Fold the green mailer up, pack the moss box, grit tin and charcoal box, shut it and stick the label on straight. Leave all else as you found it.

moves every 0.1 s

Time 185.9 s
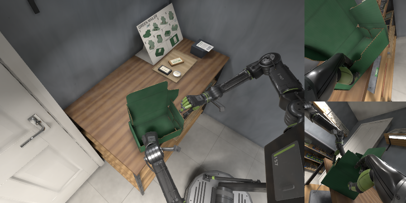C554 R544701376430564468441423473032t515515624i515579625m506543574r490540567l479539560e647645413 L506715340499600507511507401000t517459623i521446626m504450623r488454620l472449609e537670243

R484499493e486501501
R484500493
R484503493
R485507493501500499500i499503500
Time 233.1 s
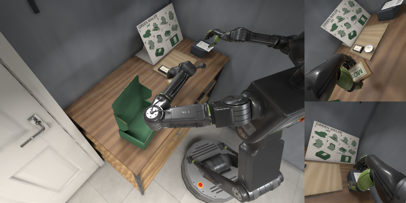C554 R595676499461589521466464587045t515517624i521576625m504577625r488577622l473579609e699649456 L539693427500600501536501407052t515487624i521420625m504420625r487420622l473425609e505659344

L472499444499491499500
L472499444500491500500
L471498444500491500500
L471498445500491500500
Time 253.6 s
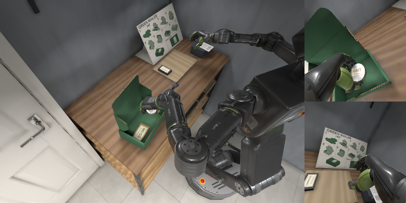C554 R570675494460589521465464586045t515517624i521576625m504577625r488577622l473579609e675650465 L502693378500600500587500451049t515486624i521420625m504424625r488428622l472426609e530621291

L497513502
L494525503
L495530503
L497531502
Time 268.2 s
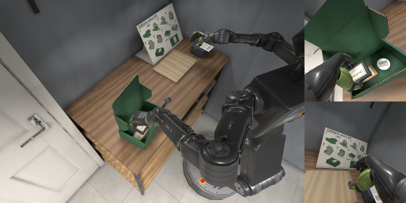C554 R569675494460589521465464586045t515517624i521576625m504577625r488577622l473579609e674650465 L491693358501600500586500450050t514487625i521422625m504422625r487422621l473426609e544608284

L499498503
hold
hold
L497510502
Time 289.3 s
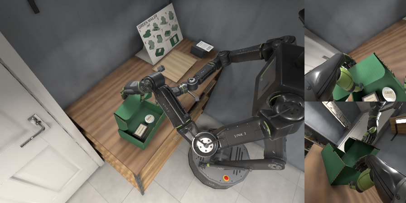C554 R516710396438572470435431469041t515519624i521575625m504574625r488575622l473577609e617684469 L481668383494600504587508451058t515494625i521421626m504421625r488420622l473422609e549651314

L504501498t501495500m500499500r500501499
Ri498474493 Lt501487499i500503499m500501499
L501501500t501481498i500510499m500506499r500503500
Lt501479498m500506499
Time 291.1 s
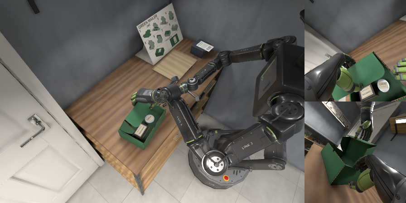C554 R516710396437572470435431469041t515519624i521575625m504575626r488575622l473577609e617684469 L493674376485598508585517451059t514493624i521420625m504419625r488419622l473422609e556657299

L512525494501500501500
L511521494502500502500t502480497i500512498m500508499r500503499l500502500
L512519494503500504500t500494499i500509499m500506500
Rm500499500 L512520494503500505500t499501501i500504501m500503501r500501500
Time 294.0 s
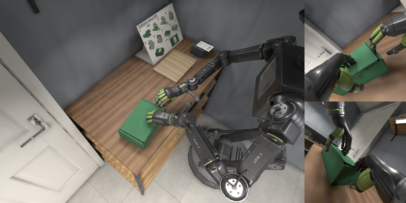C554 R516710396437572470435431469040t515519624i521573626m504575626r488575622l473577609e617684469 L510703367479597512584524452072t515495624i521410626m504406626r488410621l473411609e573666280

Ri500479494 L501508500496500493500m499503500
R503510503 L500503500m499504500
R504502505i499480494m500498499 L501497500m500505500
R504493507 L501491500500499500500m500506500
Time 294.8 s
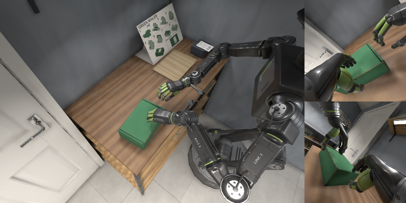C554 R521700401440574471433433468034t515519624i521561623m504574625r488575622l473577609e617673480 L512696365477597513584526453069t515495624i521411626m504412625r488410621l473411609e575662276

R532462519e514470533 L524469488508500514500
R524471515i500506501 L520476491506501511500
R511486507 L509488497
L501498500
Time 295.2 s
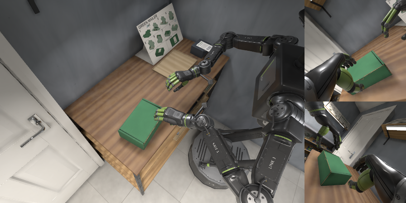C554 R531688407439574471433433468040t515519624i521574625m504574625r488575622l473577609e622664490 L519686362463590521579543455069t515495624i521411626m504411625r488410621l473411609e582653268

hold
hold
hold
R503498501 L503498500
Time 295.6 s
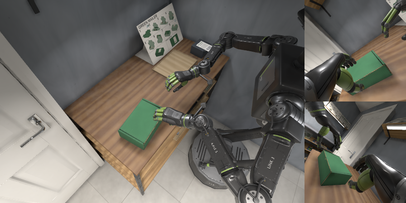C554 R531688407440574471433433468040t515519624i521574625m504574625r488575622l473577609e622664490 L518687362463591521579542455069t515495624i521411626m504411625r488410621l473411609e582653268

R503498501 L503498500
hold
hold
hold
B497506499
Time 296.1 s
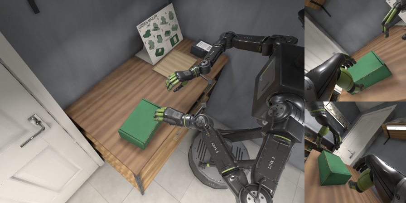C554 R531688407440574471433433468040t515519624i521574625m504574625r488575622l473577609e622664490 L519686361463591521579542455069t515495624i521411626m504411625r488410621l473411609e582653267

B491516497
B484528494
B478538492
B473546490
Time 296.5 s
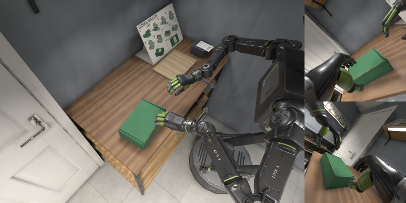C554 R533688398439574472432433469040t515519624i521574625m504574625r488575622l473577609e625664478 L520686352464591521578542454069t515495624i521411626m504411625r488410621l473411609e582652256

L501499496 B470551489
B469554489
B469554489
B471551489
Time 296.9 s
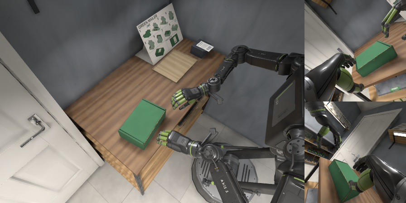C554 R537688374438574474431433471040t515519624i521574625m504574625r488575622l473577609e632664452 L522686329464591523576542451069t515495624i521411626m504411625r488410621l473411609e581653232

B474546490
B478538492
B483529494
B489518496
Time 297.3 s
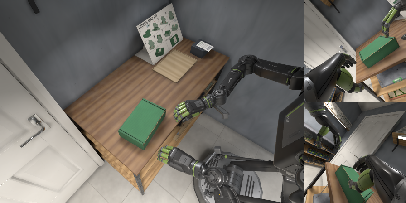C554 R539688357438575476431433473040t515519624i521574625m504574625r488575622l473577609e636664433 L523686312465591524575542449069t515495624i521411626m504411625r488410621l473411609e579654215

B496507498
hold
hold
hold
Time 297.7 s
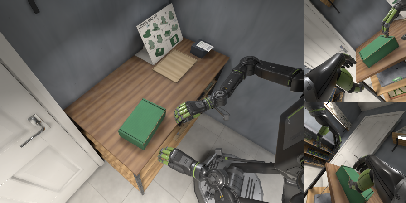C554 R539688357438574476430433474040t515519624i521574625m504574625r488575622l473577609e637664432 L523686312465591524575542449069t515495624i521411626m504411625r488410621l473411609e578654213

hold
hold
hold
hold
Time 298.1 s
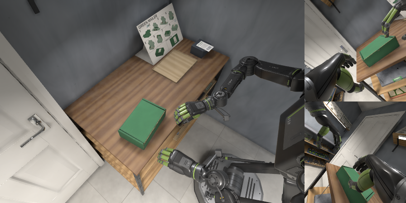C554 R539688355438574476431433473040t515519624i521574625m504574625r488575622l473577609e636664431 L523686311465591524575542449069t515495624i521411626m504411625r488410621l473411609e579653212

hold
hold
R510484513500510501500r500497500l500497500
R520470527500519501500t500509499i500495499m500497499
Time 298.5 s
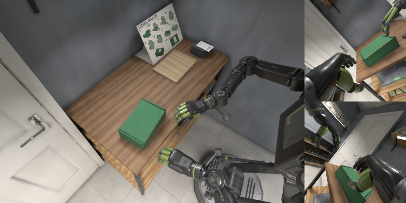C554 R540686358436574480429433477040t515519624i521574625m504574625r488575622l473576609e637664432 L523686311465591524575542449069t515495624i521411626m504411625r488410621l473411609e579653212

R525468536500519501500t500503501i500497500m500497500r500497500e519491515
R526473542500517501500t501512498i500494499m500496499e524488518
R526479547500514501500t500498500i500501500m499500500e530486519
R527483549500512501500t500497500i500501500e536485519
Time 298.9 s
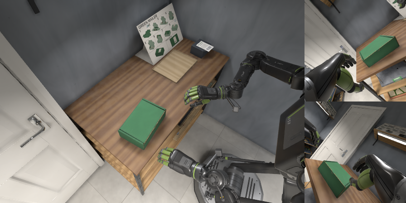C554 R550674376432573496427432496027t516528623i521569625m504570625r488572622l472574609e648659440 L523686311465591524575542449069t515495624i521411626m504411625r488410621l473411609e579653212

R528486551500511500500
R528488550501510500500
R528490550501510500500
R528492550500510500500e546482509
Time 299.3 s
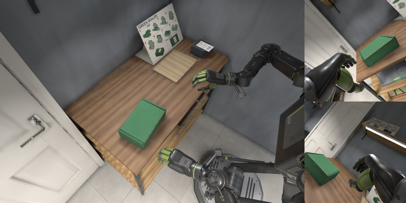C554 R562669399432573508427432507034t515523624i521571625m503572625r488572622l472574609e668654447 L523686311465591524575542449069t515495624i521411626m504411625r488410621l473411609e579653212

R527493550500509500500
R527493550500508501500
R528495551500508501500
R528496551501509500500
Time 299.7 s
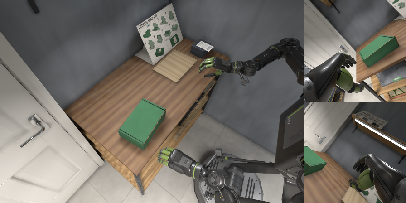C554 R574667421433572516430431517034t515523624i521571625m503572625r488572622l472574609e690646448 L523686311465591524575542449069t515495624i521411626m504411625r488410621l473411609e579653212

R527497551501509500500
R527498550500508500500
R527498550500508500500
R527499550500509501500
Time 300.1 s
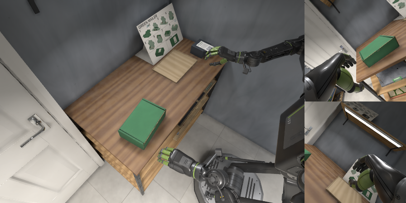C554 R585666444436572525432431525034t515523624i521571625m503572625r488572622l472574609e707638444 L523686311465591524575542449069t515495624i521411626m504411625r488410621l473411609e579653213

R528501550500509501500
R528502550500508500500
R527503550500509500500
R527504550501510500500
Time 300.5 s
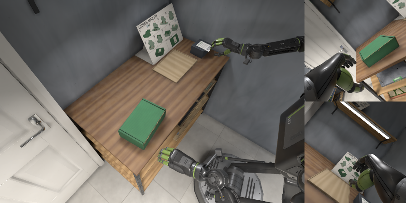C554 R597667467439572533437431534034t515523624i521571625m503572625r488572622l472574609e716633440 L523686311465591524575542449069t515495624i521411626m504411625r488410621l473411609e579653213

R527505550501510500500
R526507549500510501500
R526509549500510501500e504503498
R526511548500511501500
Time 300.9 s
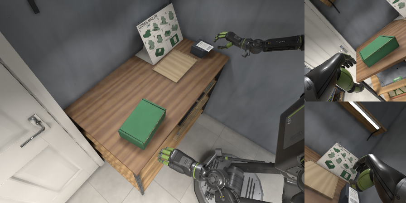C554 R609671490444572542443430543034t515523624i521571625m503572625r488572622l472574609e719632438 L523686312465591524575542449069t515495624i521411626m504411625r488410621l473411609e579654213

R525515545500514501500
R523518543501516500500
R519524538501518500500
R516526532500520501500
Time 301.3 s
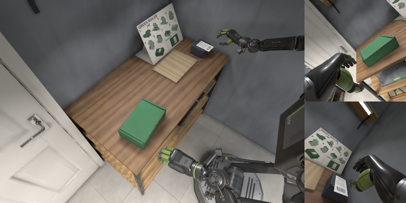C554 R619679510455571554455429554034t515523624i521571625m503572625r488572622l472574609e715635440 L523686312465591524575542449069t515495624i521411626m504411625r488410621l473411609e578654213

R509518517500514500500
R503506504
hold
hold
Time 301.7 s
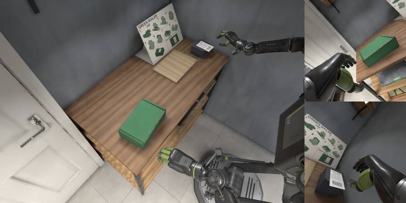C554 R621684515462571559462429560034t515523624i521571625m503572625r488572622l472574609e712637442 L523686312465591524575542449069t515495624i521411626m504411625r488410621l473411609e578654213

hold
hold
hold
R498499498
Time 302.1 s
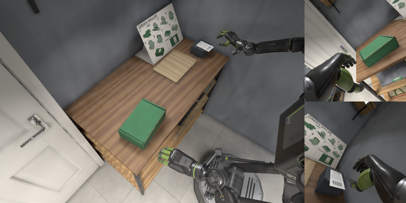C554 R621684514462571560462429560034t515523624i521571625m503572625r488572622l472574609e712637442 L523686312465591524575542449069t515495624i521411626m504411625r488410621l473411609e578654213

hold
hold
hold
R500514500
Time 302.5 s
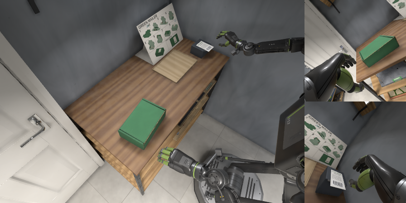C554 R621685514462571560462429559034t515523624i521571625m503572625r488572622l472574609e712637442 L523686312465591524575542449069t515495624i521411626m504411625r488410621l473411609e578654213

R498529502
R497535503e483510508
R498534503500500501500
R496529504
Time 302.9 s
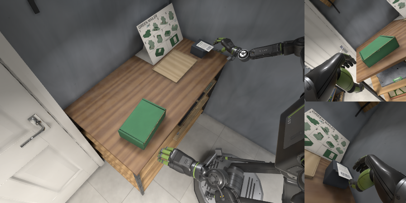C554 R620700516462571559462429560034t515523624i521571625m503572625r488572622l472574609e705642444 L523686312465591524575542449069t515495624i521411626m504411625r488410621l473411609e579653213

R494526505
R492516508
R490509508
R489503509
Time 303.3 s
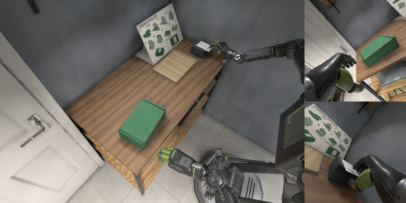C554 R615707520461571559462429560034t515523624i521571625m503572625r488572622l472574609e698647446 L523686312465591524575542449069t515495624i521411626m504411625r488410621l473411609e579653213

R490500509
R490499508
R491499507
R495499504
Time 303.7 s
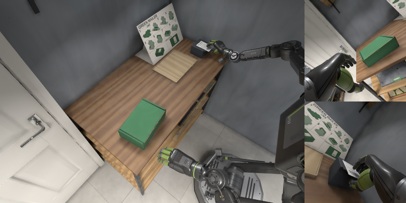C554 R611708524462571559462429560034t515523624i521571625m503572625r488572622l472574609e693650447 L523686312465591524575542449069t515495624i521411626m504411625r488410621l473411609e579653212

R499498501
hold
Rt500504500i500496500m501496500r500494500l500495500
hold
Rm500496500r500494500l500495500
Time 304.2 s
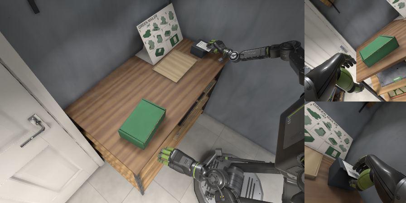C554 R611708524462571559462429560028t515525624i521568625m504569625r488567622l472570609e693650447 L523686312465591524575542449069t515495624i521411626m504411625r488410621l473411609e579653212

Rt500503500i500496500m500496500r500494500l500495500
Rm500496500r500494500l500495500
Rt499503500i500496500m500496500r500494500l500495500
Rt499503500i500496500m500496500r500494500l500495500
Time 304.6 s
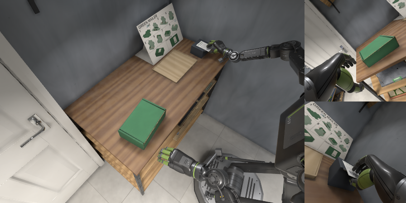C554 R611708524462571559462429560021t515528624i521564625m504564625r488560622l472564609e693650447 L523686312465591524575542449069t515495624i521411626m504411625r488410621l473411609e579653212

Rt500503500i500496500m500496500r500494500l500495500
Rt500503500i500496500m500496500r500494500l500495500
Rt500503500i500496500m500496500r500495499l500495500
Rt500504500i500496500m500495500r500499499l500495500
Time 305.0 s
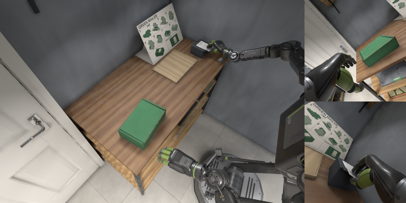C554 R611708524462571560462429559013t515531624i521559625m504559625r487555623l472558609e693650447 L523686312465591524575542449069t515495624i521411626m504411625r488410621l473411609e579653212

Rt500499500i500496500m500495500l500495500
Ri500496500m500501500
Ri500495500m500500499
Rt500502500i500499500m500498499
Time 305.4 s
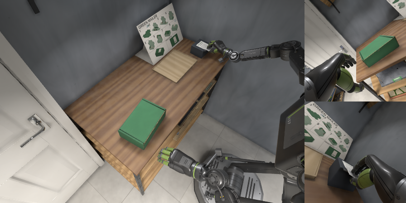C554 R611708524462570560462429559012t515530624i521555626m504558625r488554621l472553609e693650447 L523686312465591524575542449069t515495624i521411626m504411625r488410621l473411609e579653213

Rt501507499i500498499
Rt501509498i500497498m500497499
hold
Rt501506499m500496499
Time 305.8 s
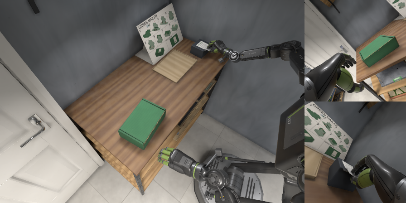C554 R611707524462570560462429559008t515534624i521555625m504558625r488554621l472553609e693650447 L523686311465591524575542449069t515495624i521411626m504411625r488410621l473411609e579653213

Rr500499500
Rt500504499
Rm500495498
Rt500505499i500496499
